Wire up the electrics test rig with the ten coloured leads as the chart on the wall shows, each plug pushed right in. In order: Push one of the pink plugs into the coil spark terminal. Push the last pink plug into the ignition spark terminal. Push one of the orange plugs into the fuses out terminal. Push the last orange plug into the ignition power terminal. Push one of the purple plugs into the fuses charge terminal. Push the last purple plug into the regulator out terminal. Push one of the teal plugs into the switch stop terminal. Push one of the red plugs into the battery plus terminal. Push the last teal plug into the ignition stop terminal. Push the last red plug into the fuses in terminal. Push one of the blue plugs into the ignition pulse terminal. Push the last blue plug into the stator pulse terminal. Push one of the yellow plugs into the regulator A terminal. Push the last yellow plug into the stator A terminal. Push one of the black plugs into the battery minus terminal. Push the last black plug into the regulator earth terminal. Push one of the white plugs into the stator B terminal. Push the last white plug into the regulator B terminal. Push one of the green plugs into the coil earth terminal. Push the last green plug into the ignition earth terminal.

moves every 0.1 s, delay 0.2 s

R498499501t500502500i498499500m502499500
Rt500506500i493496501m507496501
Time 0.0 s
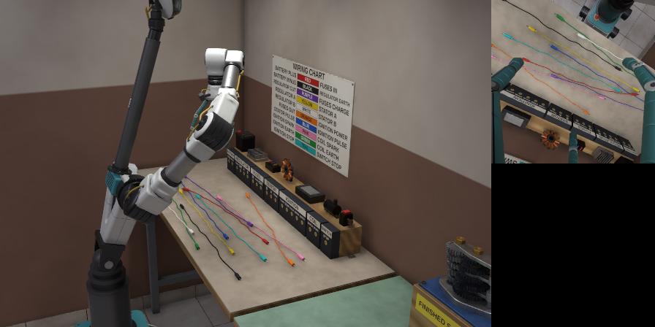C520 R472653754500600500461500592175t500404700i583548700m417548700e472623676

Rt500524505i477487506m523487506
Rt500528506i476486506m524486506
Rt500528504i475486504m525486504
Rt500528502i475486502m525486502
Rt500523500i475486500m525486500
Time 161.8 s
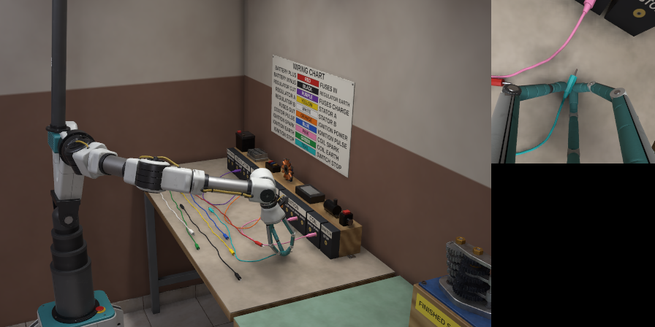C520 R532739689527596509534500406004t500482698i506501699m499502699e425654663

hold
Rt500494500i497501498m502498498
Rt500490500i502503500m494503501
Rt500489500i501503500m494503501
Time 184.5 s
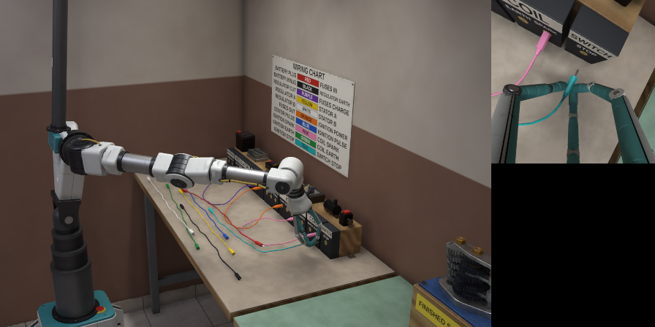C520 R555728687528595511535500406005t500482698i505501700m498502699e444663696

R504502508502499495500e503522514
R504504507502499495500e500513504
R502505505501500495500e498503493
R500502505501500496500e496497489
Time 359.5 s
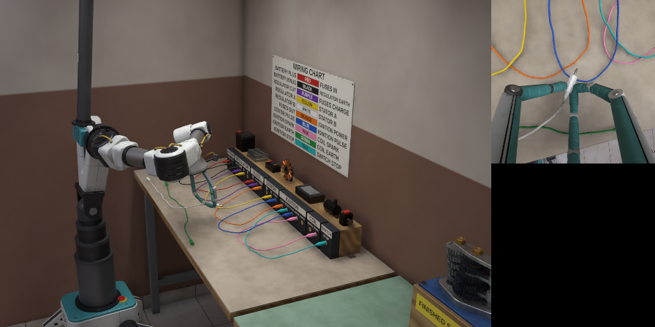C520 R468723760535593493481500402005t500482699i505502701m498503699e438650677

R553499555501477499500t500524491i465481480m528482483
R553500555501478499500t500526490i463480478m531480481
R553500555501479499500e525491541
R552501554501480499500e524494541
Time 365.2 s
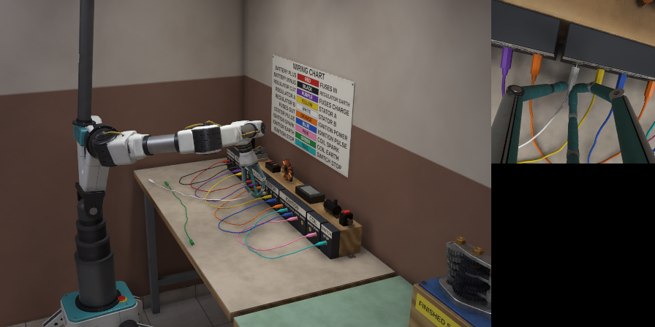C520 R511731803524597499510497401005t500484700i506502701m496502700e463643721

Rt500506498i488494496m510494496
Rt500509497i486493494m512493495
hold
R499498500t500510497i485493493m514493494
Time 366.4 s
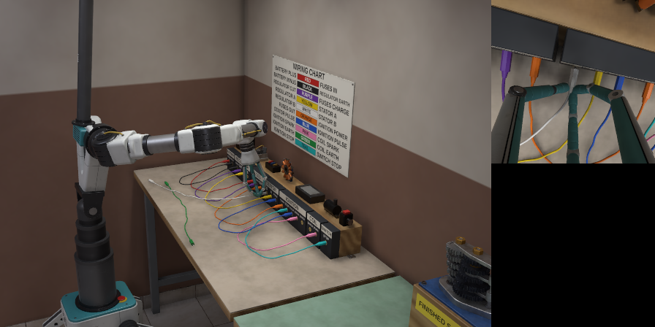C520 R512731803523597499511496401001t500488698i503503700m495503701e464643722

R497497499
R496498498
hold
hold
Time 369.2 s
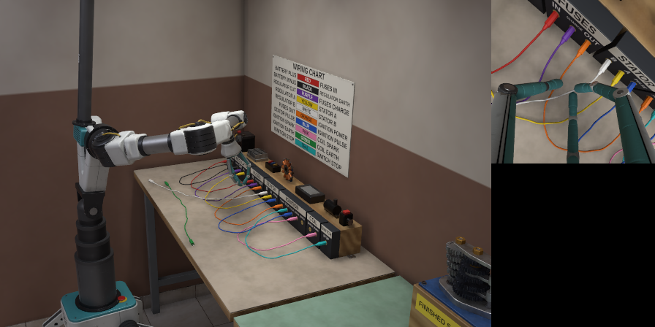C520 R491719808527595515557497418016t500474699i508505699m492504699e458639710

R430502539502463501500e506502514
R430502539502463501500e507501520
R430502540502463501500e509501526
R431502540501463501500e510503531
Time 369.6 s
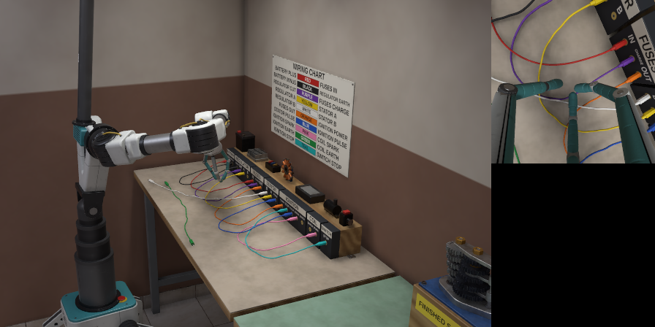C520 R469720820519595526585497448016t500474699i508505699m492504699e460639714

R430502541501463501500e511505537
R430503541501463501500e510505543
R430504541502463502500e509507546
R430504542502463502500e508509550
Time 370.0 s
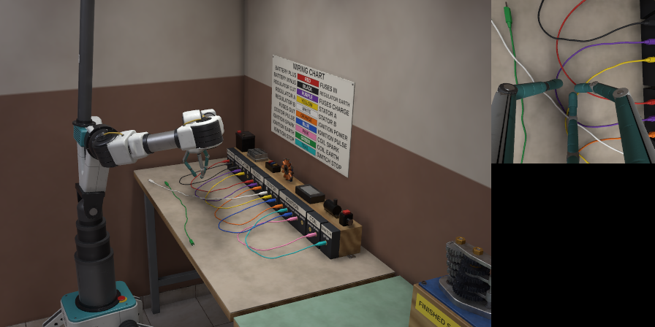C520 R446721834506595532599498487016t500474699i508505699m492504699e463639724

R430508542502463502500e506512556
R431509542501463501500
R431511542501464501500
R433511540501466501500
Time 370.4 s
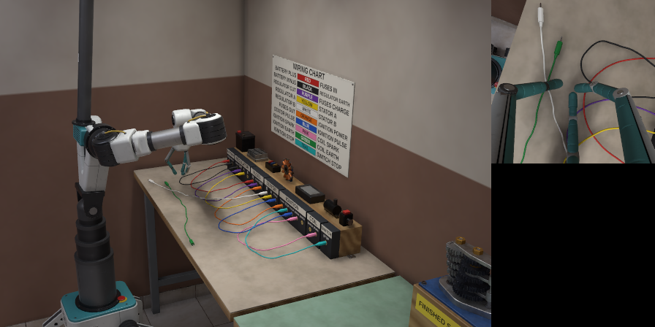C520 R423723848491594533596499528016t500474699i508505699m492504699e466640742

R442510534501471502500
R455508526501478502500
R472504516501486501500
hold
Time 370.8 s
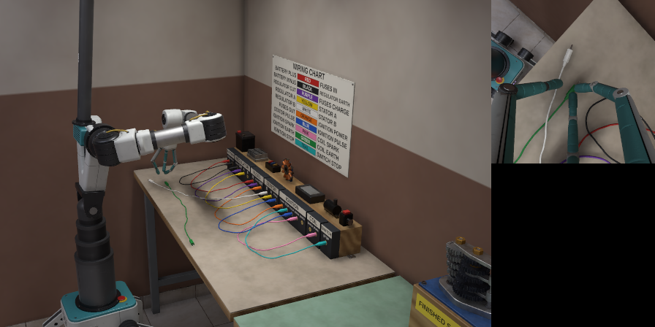C520 R402727860479594528580500560016t500474699i508505699m492504699e465645764

hold
hold
hold
hold
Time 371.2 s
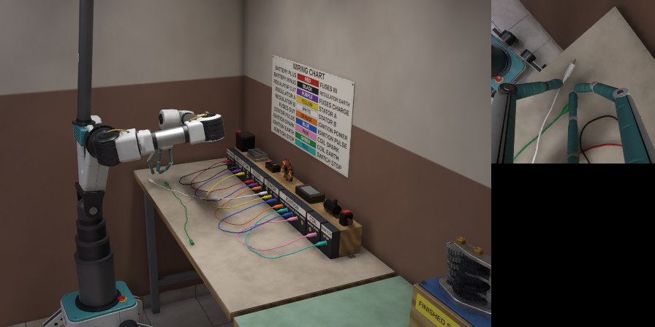C520 R397727862476593526574500567016t500474699i508505699m492504699e464648771

hold
R499500500
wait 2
R493509505e499502506
R487519509
R481529512
R481534513
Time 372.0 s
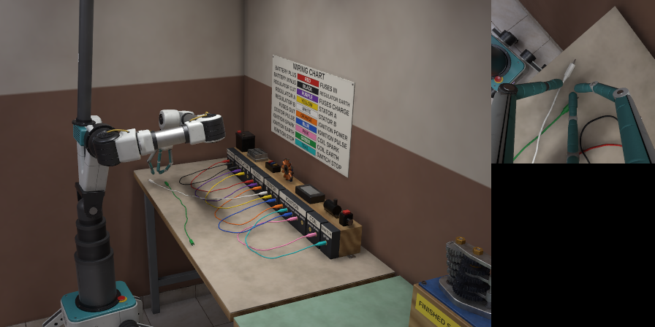C520 R397728862476593526574500567016t500474699i508505699m492504699e464648771

R485532509
R491526505
R496516502
hold
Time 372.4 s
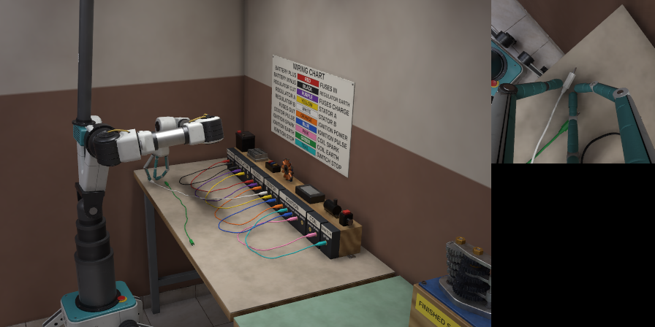C520 R392738866476593526574500567016t500474699i508505699m492504699e462653778

Rm497502502
Rt500499501
Rm495502502
Rt500498502m494502503
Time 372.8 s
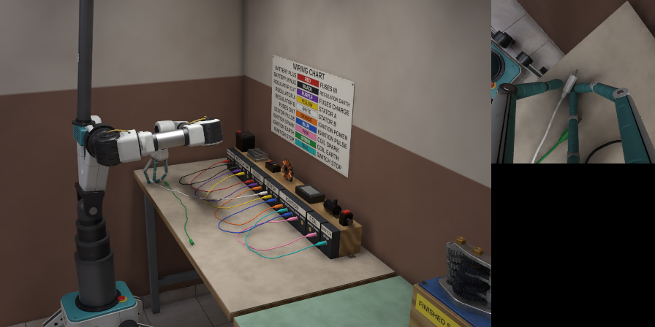C520 R391741867476593526574500567014t500474699i508505699m495503698e462655779

R499503500t500504500i496498500m501499501
Rt500505500
Rt500506500i496498500m502498501
Ri496498500m502498501
Rt500505500
Rt500506500
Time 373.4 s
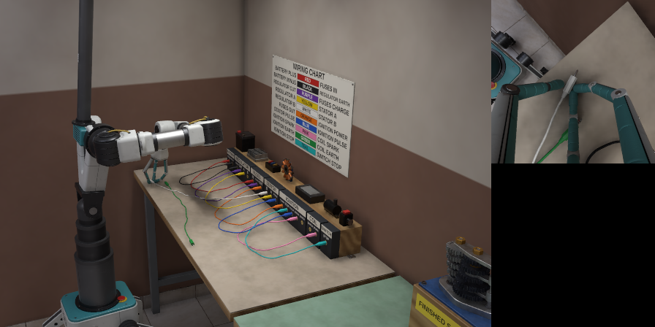C520 R391741866475593526574501567010t500477700i506503700m496502699e462655779

Rt500502499i495498498m501499500
Rt500511496i484492492m513492494
R500497501t500520492i472485485m524486487
R499484501t500526490i465481480m531482482
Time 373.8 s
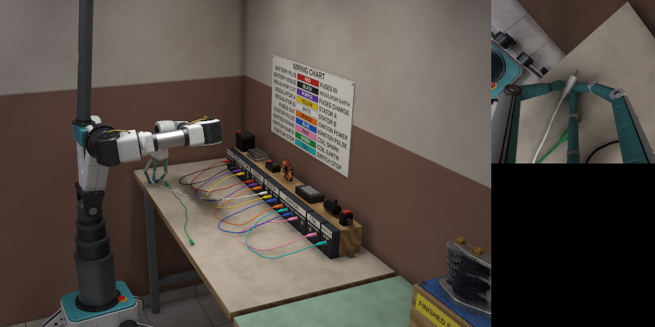C520 R391741866475593526574501567008t500479700i506502701m497502699e462655779

R503472499500505499500
R509464496500514499500t500517495i474487487m522487489e502471485
R517467493500524499500t500516495i475487487m521487489e503467479
R523475492500532500500e502469478
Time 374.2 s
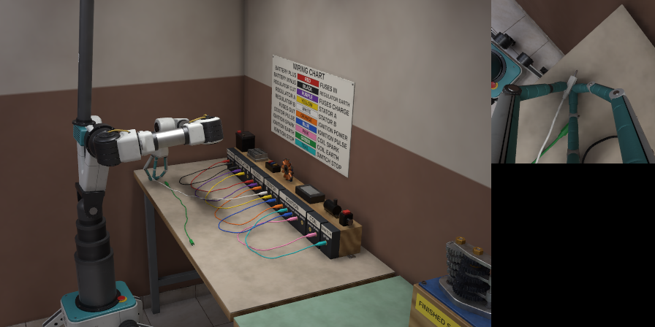C520 R392737866477593527576500565004t500482698i505501700m498502698e462653779

R526483491500537500500e501471479
R527487491500539500500e499471482
R527488491500540500500t500519494i472485485m525485487
R526488492500540500500t500521493i469484483m528484485
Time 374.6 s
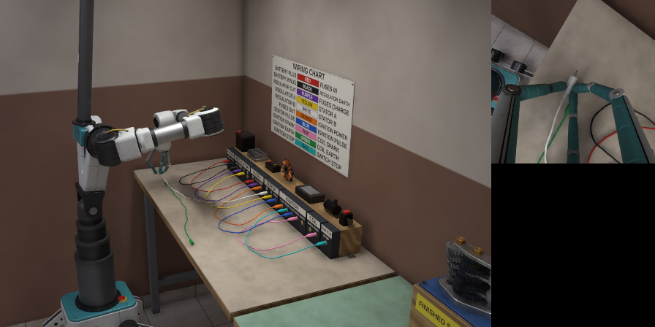C520 R400729864487593533593500536004t500482698i505501700m498502699e462642773

R527489492500540500500t500524491i466482480m530482482
R529489492500540499500
R536490491500540499500t500520493i470484483m527484485
R545491490500540499500t500517495i473486486m524486488
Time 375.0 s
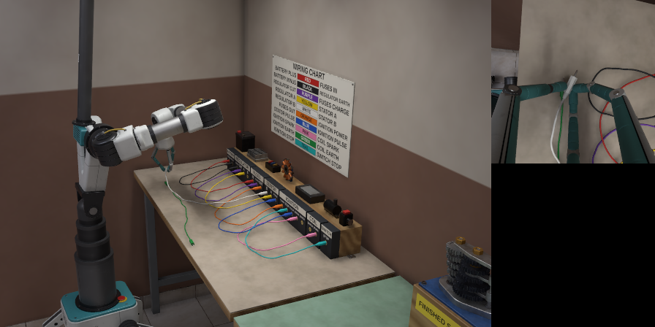C520 R410725861502593536600500492004t500482698i505501700m498502698e461634769

R557494489500538500500t500515496i475487488m521487489e501490480
R566496488500535500500
R572498487500531500500t500516495i475487487
R574499487500528499500
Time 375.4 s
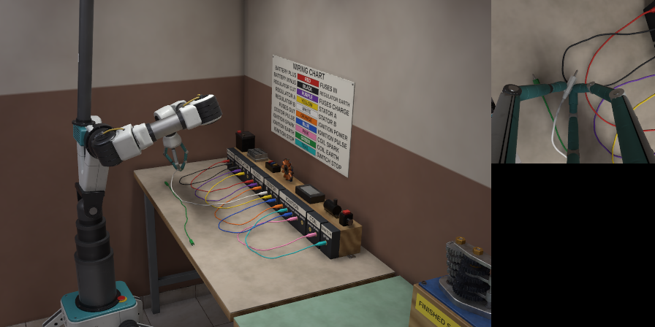C520 R426723858517593531587500451005t500481698i505501700m498502699e460629766

R576501487499526499500
R577500487499525499500
R576500487500525500500e504507482
R576500487500525499500
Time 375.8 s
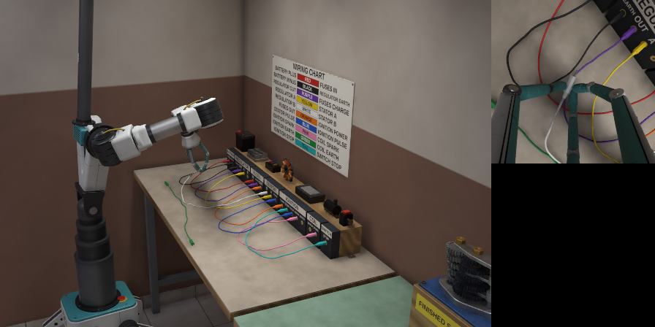C520 R451723853526593524568500426005t500481698i505501700m498502699e462629757

R573503490500523499500
R567508494500520499500
R556515499500514499500
R542520503500509499500
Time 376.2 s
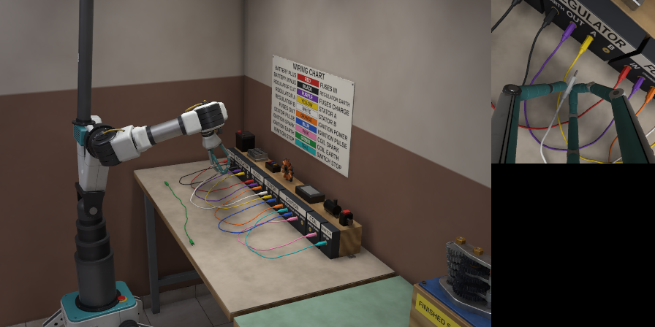C520 R476724849531594516545500411005t500481698i505501700m498502699e463632752

R526518505
R513511505
R504504503
hold
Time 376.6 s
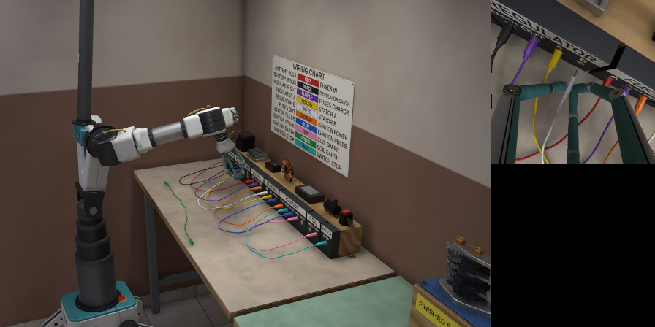C520 R490730849533594512536500407005t500481698i505501700m498502699e465637754

hold
hold
R502499502501499500500t500519494i472485485m525485487
R506498504501498500500t500520493i471485484m526485486
R509498506
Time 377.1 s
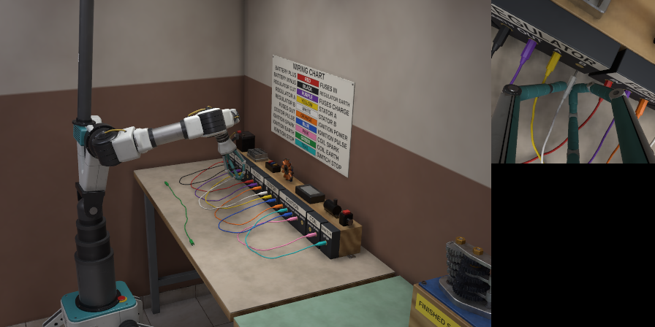C520 R491731849534593512536500407005t500481698i505501700m498502699e465638755

R510499506
R511499506
R511499505
R506500503502500496500t500523492i468482481m530483482
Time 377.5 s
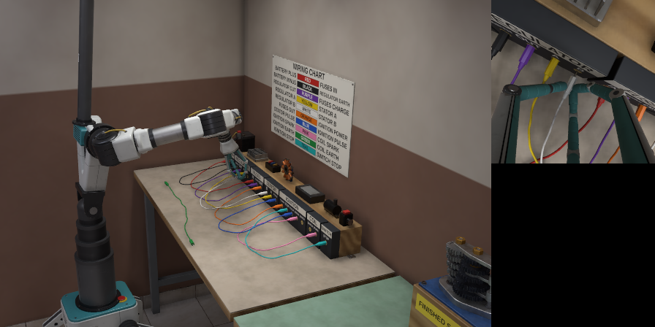C520 R493731851533593514537500407004t500482698i505502700m498502699e465639755

R499502501503500492500t500526491i465480479m534481480
R498502500504500492500t500529489i462478476m538479477e499494496
hold
Rt500528489
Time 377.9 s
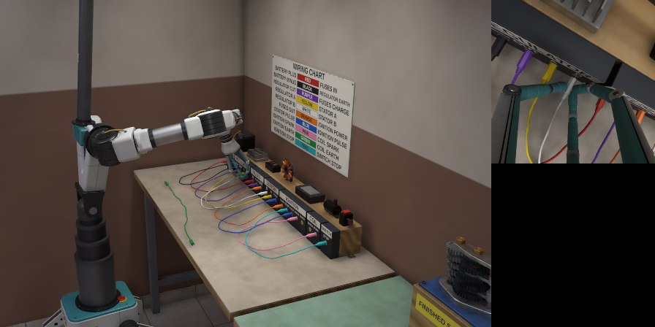C520 R495731852535592515538500407004t500482698i503501699m496501699e465639755

R500500501500500499500
hold
hold
Rt500492500i504503500m496502501
